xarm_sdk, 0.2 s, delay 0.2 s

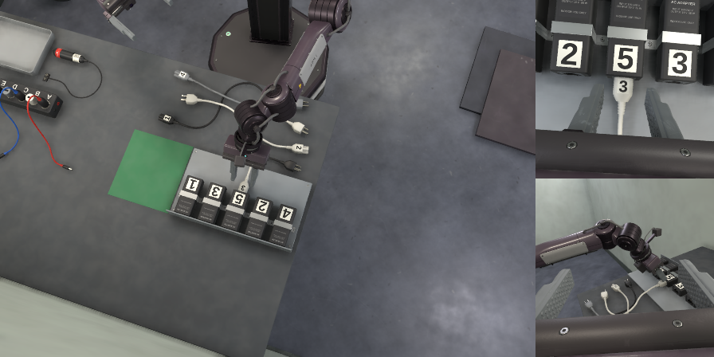R 434 -194 1150, 57 82 -7, 81 -58 -6, 110. L 729 52 896, 49 -9 -87, -18 -98 0, 43. Camera 1061 205 2158, -26 -7 -96, -13 99 -3
right.set_servo_cartesian([434.4, -194.3, 1149.8, -141.0, -84.9, 15.8])
right.set_gripper_position(850)
left.set_servo_cartesian([728.7, 51.8, 896.4, -179.7, -29.6, -10.5])
left.set_gripper_position(331)

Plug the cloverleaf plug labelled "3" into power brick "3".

right.set_servo_cartesian([434.5, -194.4, 1149.7, -141.7, -84.9, 16.5])
left.set_servo_cartesian([733.2, 51.8, 880.1, -180.0, -30.0, -10.4])
left.set_gripper_position(269)
